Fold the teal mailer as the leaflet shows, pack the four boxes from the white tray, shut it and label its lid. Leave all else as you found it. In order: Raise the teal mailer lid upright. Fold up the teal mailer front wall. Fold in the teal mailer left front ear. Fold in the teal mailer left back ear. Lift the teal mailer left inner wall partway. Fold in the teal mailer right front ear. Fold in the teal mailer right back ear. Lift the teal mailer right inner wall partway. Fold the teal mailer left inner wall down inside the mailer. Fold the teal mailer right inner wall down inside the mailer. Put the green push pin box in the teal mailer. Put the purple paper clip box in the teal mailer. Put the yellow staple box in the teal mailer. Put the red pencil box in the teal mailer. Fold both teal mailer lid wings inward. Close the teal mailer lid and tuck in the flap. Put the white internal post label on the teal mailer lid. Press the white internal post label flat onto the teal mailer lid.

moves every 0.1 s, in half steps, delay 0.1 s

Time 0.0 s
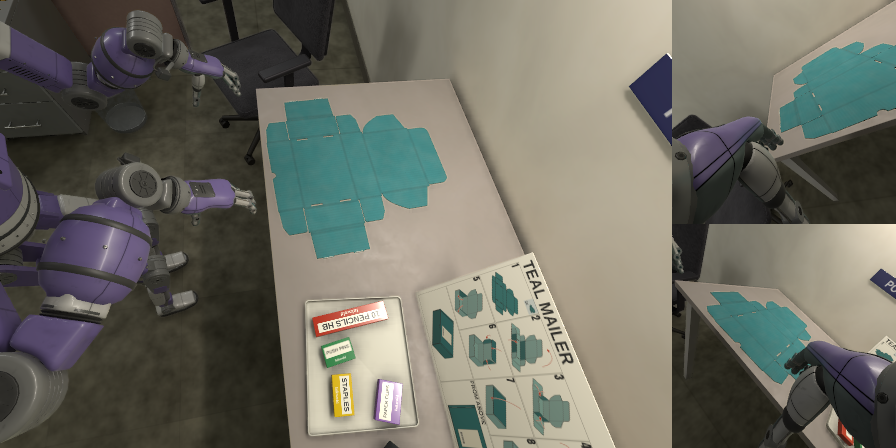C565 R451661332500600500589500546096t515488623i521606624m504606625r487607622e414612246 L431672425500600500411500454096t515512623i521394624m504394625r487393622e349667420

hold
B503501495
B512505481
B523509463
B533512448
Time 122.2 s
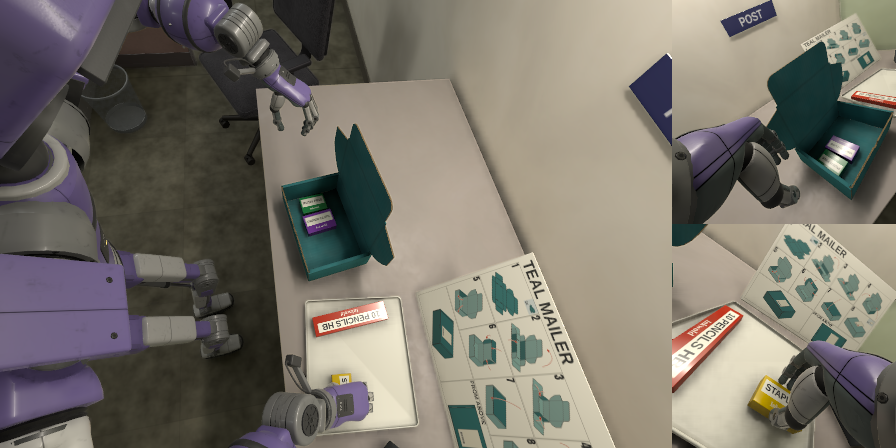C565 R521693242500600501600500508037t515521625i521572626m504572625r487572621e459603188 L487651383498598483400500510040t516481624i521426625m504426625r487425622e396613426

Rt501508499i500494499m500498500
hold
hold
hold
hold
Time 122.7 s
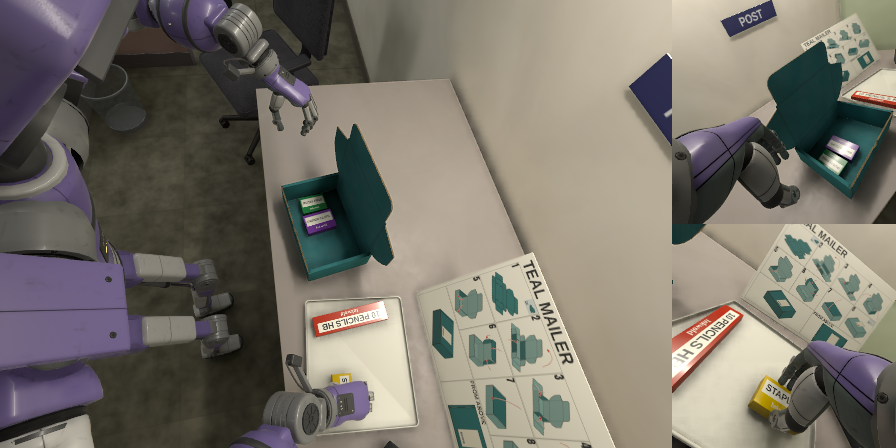C565 R521693242500600500600500508036t515520624i521571626m504571625r487569622e459603188 L486651383498598483400500510040t516481624i521426625m504426625r487425622e396613426

hold
R496488498
R496454502
R498430520500498498500i500495499m500498499
R495426544500494498500t499497500i500504500m500501500r500506500
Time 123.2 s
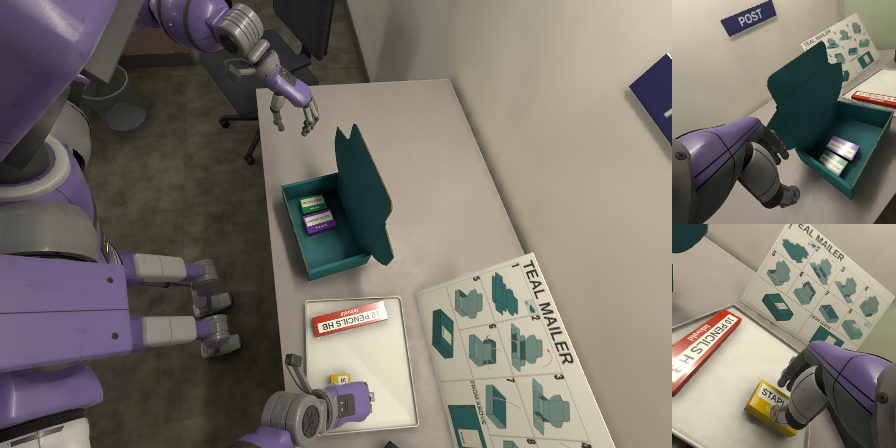C565 R520685243500600500600500508026t516527624i521566625m504570625r487566622e457599187 L487651383498598483400500510040t516481624i521426625m504426625r487425622e396613426

R491446572500490500500t499496501
R491468576500490500500
R495488544
R498498512
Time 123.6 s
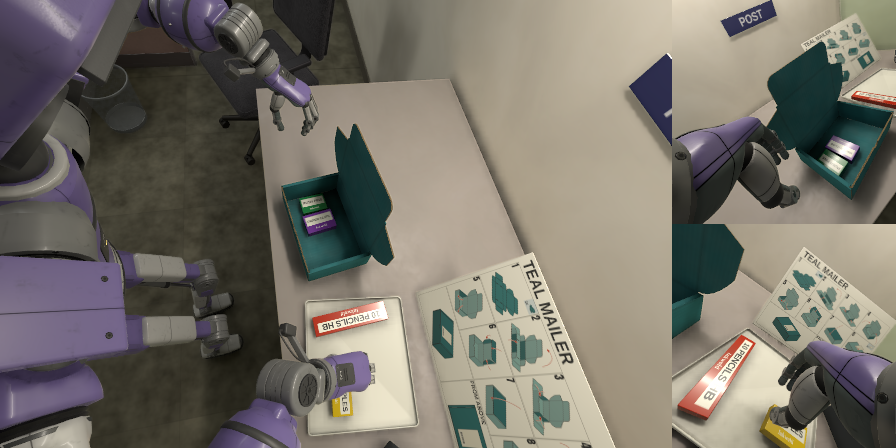C565 R519677256500600500599500514033t515523624i521571625m504571625r487572622e461603189 L487651383498598483400500510040t516481624i521426625m504426625r487425622e396613426

hold
hold
R502508486500502500500t500499500m500501500
R501516472500504500500t500493500i500506500m500506500r500506500
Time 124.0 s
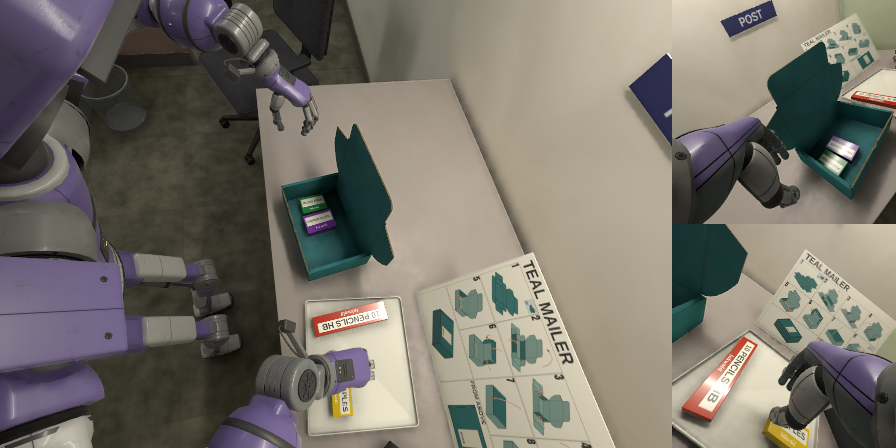C565 R519678255501600500599499513033t515523625i521571625m504571625r487572622e460603189 L487651383498598483400500510040t516481624i521426625m504426625r487425622e396613426

R501522464500504500500t500488500i500512500m500512500r500511500
R501522464500504500500t500488500i500512500m500512500r500512500
R501520466500506500500
R501520466500506500500
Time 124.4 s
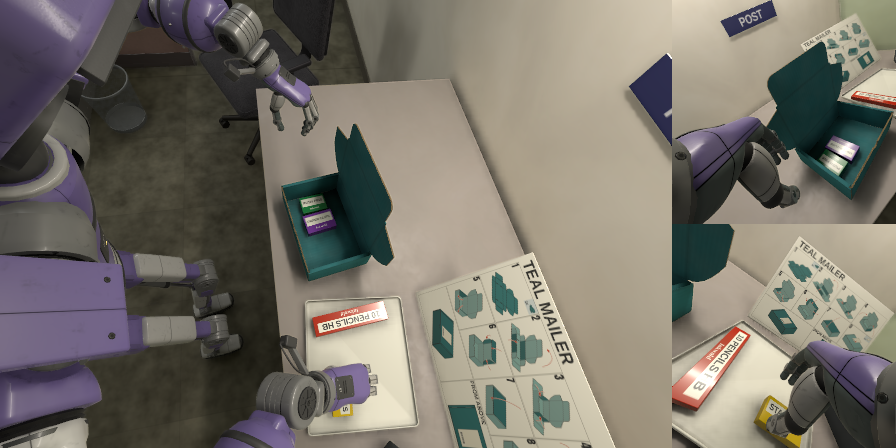C565 R519682248500600500599500511057t515511625i521583625m504583625r487583622e459600188 L487651383498598483400500510040t516481624i521426625m504426625r487425622e396613426

R503522464500506502500
R501520468
R502512480500502500500
hold
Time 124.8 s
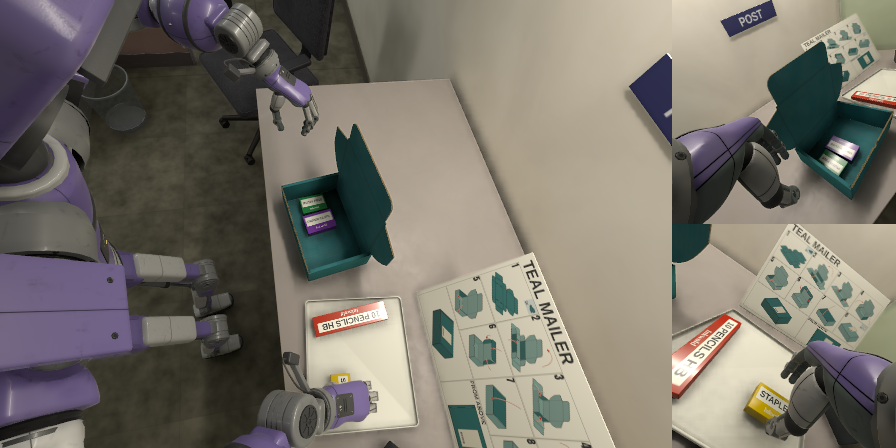C565 R519686241500600500600500507060t515509625i521584625m504585625r487585622e457598187 L487651383498598483400500510040t516481624i521426625m504426625r487425622e396613426

hold
hold
R500524500t500507500i500494500m500495500r500494500
R500546500t500513500i500488500m500489500r500489500
R500554500t500513500i500488500m500488500r500488500
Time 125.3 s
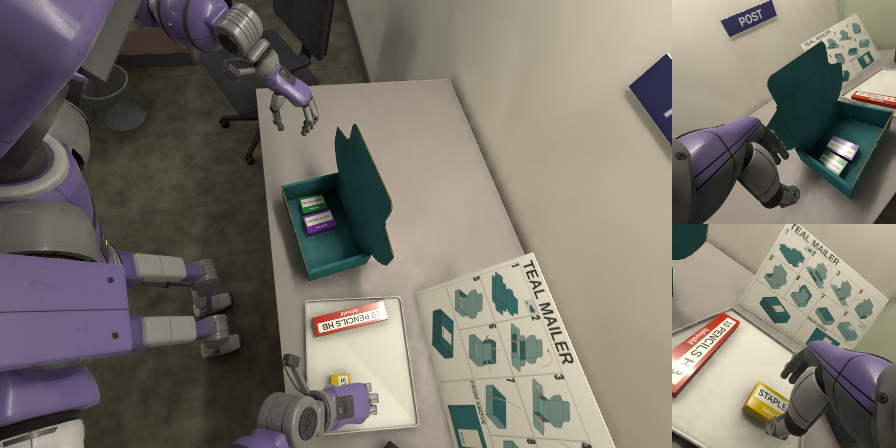C565 R519689241500600500600500507053t515513625i521581625m504582625r487582622e458601188 L487651383498598483400500510040t516481624i521426625m504426625r487425622e396613426

R500542500t500502500i500497500m500496500r500494500
R498526500t501504499i500499500r500496500
Rt501509498i500497499r500499500
R500504500t501511498i500494499m500498499
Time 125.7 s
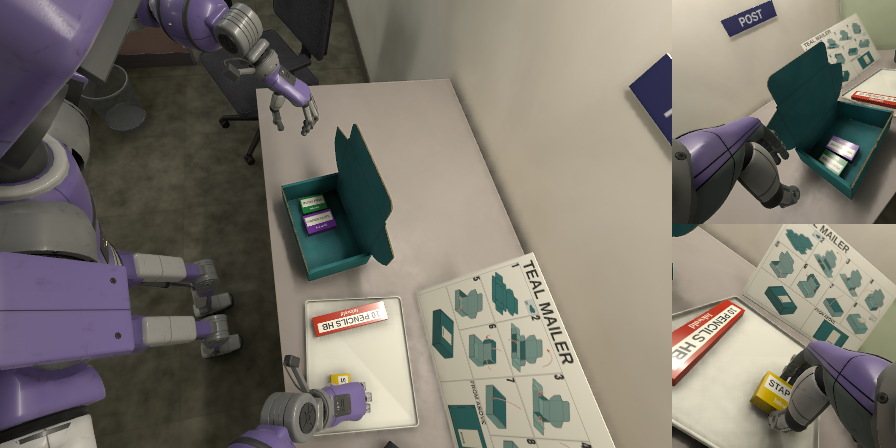C565 R519696241500600500600500507041t515519625i521575625m504575625r487574622e459605188 L487651383498598483400500510040t516481624i521426625m504426625r487425622e396613426

Rt501511498m500497499r501498500
Rt501512498i499493499
Rt501513498i499492499m500497500
R500496500t501514498r500497499
R500468500t501515497
R500438504500498500500t501517497i500489499m500495499
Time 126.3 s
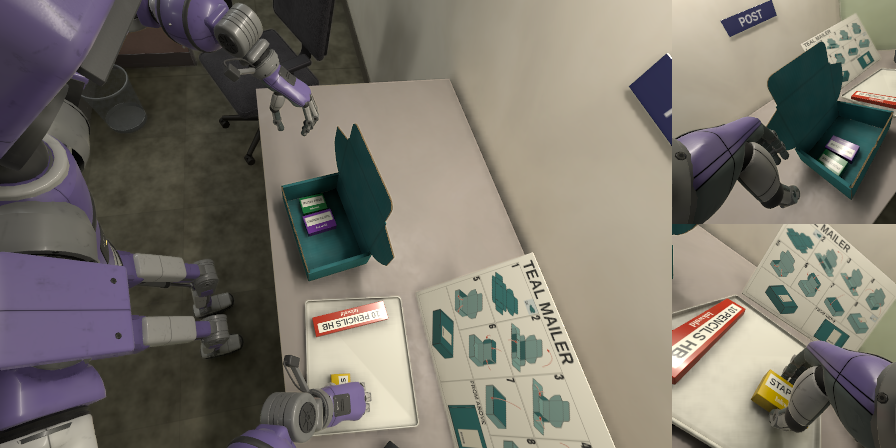C565 R519696241500600500600500507038t515521624i521574625m504574625r488573622e459605188 L487651383498598483400500510040t516481624i521426625m504426625r487425622e396613426

R498420522500496500500
R495424544500494500500
R493440574500492500500
R490460594500488500500
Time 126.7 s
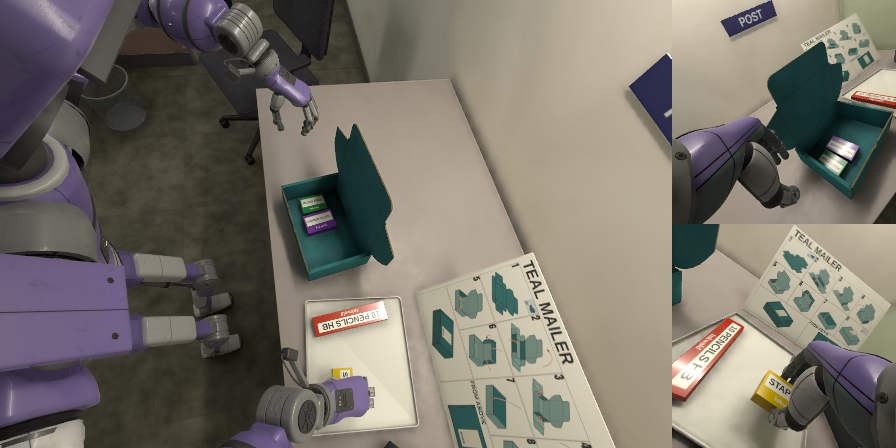C565 R519682246500600500600500509038t515521625i521573626m504574625r487573621e457599187 L487650383498598483400500510040t516481624i521426625m504426625r487425622e396613426

R488472604500488500500
R490474604500488500500
R488476608500488500500e559568549
R490478606500488500500t500518496i500489497r500498500e563564561
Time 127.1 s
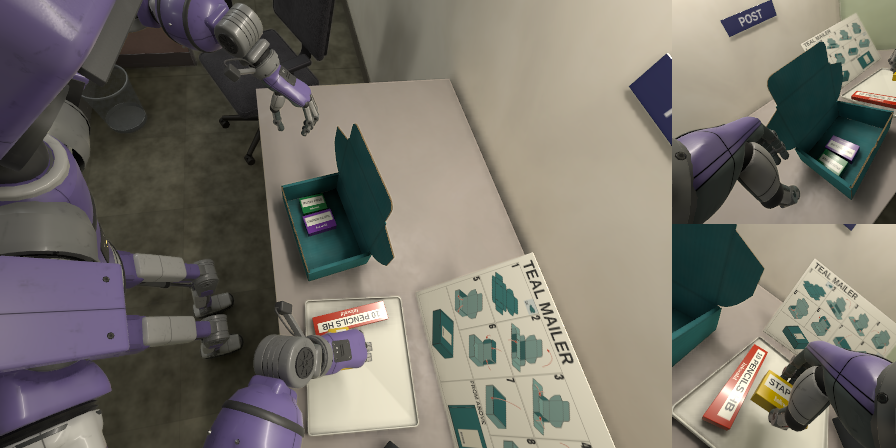C565 R516674269500600500598500519038t515521625i521573626m504574625r487573621e469614195 L487651383498598483400500510040t516481624i521426625m504426625r487425622e396613426

R488486608500488500500e563566573
R490494608500490500500e560566583
R490500608500492500500e556564593
R490502608500494500500e550556599
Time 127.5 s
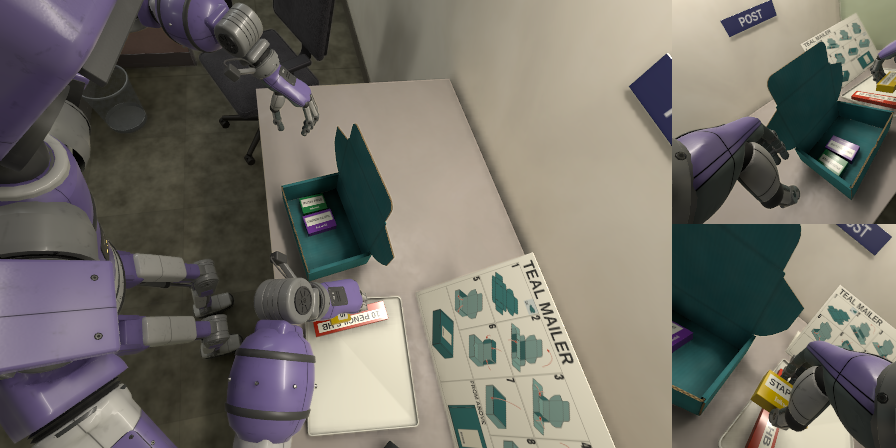C565 R514672292500600500597500526038t515521625i521573625m504574625r487573622e482627212 L487650383498598483400500510040t516481624i521426625m504426625r487425622e396613426

R490504610502494500500e544548603
R490504608502494500500e538538603
R490506606500494500500e530532605
R490504602500494500500e524526602
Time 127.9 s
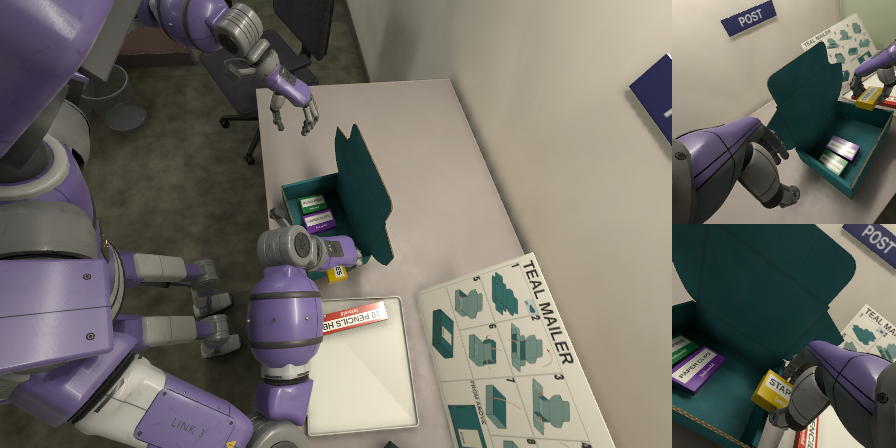C565 R512673312500600500596500530038t515521625i521573625m504574625r487573622e488634229 L487651383498598483400500510040t516481624i521426625m504426625r487425622e396613426

R495500564e513512562
R496502524
hold
hold
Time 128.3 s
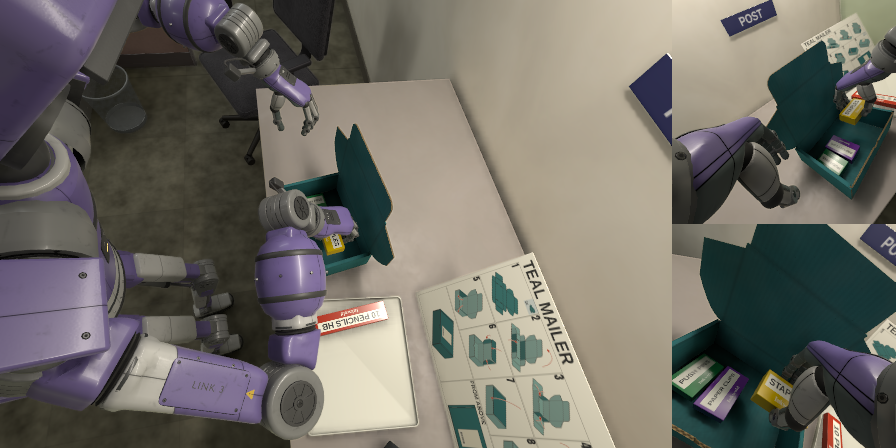C565 R511674326500600500595500532038t515521625i521573625m504574625r487573622e491638243 L487651383498598483400500510040t516481624i521426625m504426625r487425622e396613427

hold
hold
hold
R500498498
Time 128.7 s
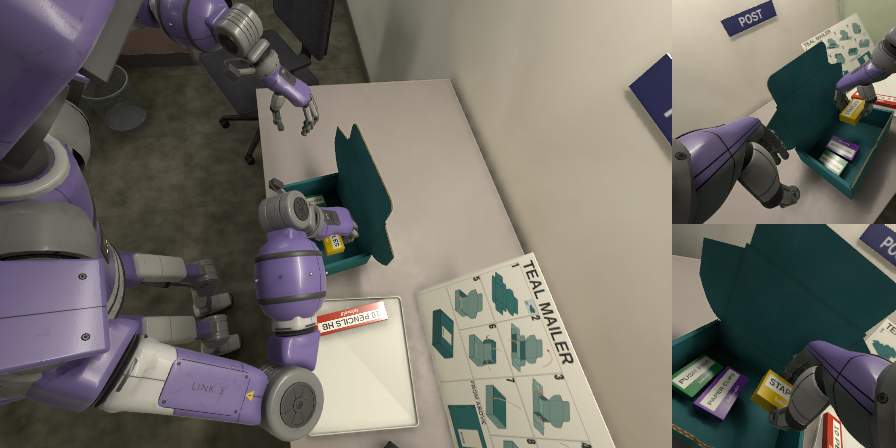C565 R511674326500600500595500532038t515521625i521573625m504574625r487573622e491638243 L487651383498598483400500510040t516481624i521426625m504426625r487425622e396613427

hold
hold
R500500500
hold
R500520500
